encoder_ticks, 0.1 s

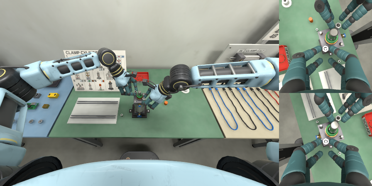R joints 107 47 -112 129 -92 49 -81, 382 -42 193, 13 42 -90, 95 -30 0, 17, tips 19 -17 131, 19 17 131, -19 15 131, -19 -15 131. L joints 86 39 -90 101 106 -70 40, 442 41 192, -13 -42 -90, -95 30 0, 17, tips 19 16 131, 19 -17 131, -19 -15 131, -19 15 131. Torso joints 781. Base. Head 0 54. Camera 126 0 621, 58 0 -81, 0 -100 0
3262,2586,768,3521,1003,2605,1129,17,19,-17,131,19,17,131,-19,15,131,-19,-15,131,3027,2494,1022,3194,3256,1251,2502,17,19,16,131,19,-17,131,-19,-15,131,-19,15,131,781,0,0,2048,2048,2666

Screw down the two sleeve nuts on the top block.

3252,2595,774,3501,1049,2597,1024,9,19,-12,131,19,12,131,-19,11,131,-19,-11,131,3026,2515,1020,3223,3243,1278,2562,9,19,11,131,19,-13,131,-19,-11,131,-19,11,131,781,0,0,2048,2048,2666
